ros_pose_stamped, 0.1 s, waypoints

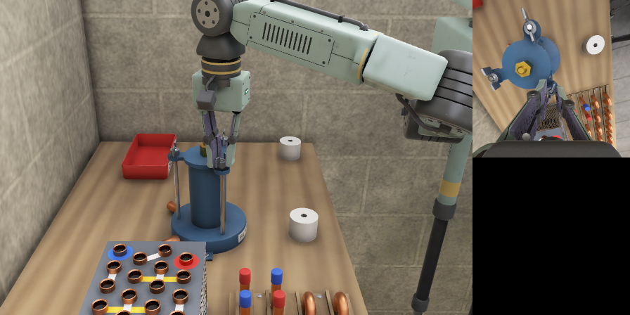R 640 183 194, 0 0 -100, -97 23 0, 15. Base. Camera 564 933 568, 6 -89 -45, -100 -7 0
pose: {position: {x: 0.6405, y: 0.1832, z: 0.1939}, orientation: {x: 0.622, y: -0.783, z: 0.000, w: 0.001}}
gripper: {position: 0.0153}
base: {forward: 0.0000, left: 0.0000, turn_left: 0.000}

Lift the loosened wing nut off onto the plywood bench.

pose: {position: {x: 0.6409, y: 0.1832, z: 0.1957}, orientation: {x: 0.803, y: -0.596, z: 0.001, w: 0.000}}
gripper: {position: 0.0000}
base: {forward: 0.0001, left: 0.0002, turn_left: 0.000}
